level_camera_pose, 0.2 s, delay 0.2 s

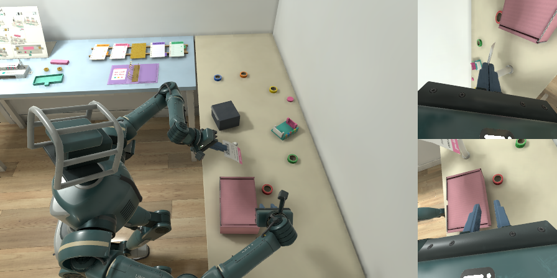R 204 927 457, -1 71 70, 100 1 1, 28. L 55 887 689, 79 60 13, -61 79 6, 0. Base. Camera 1090, 0 77 64, 100 0 0
R551732364499571570600501501028 L514722422579560513439579506000 B500500500

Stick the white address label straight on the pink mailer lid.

L521726396580561504439579504000
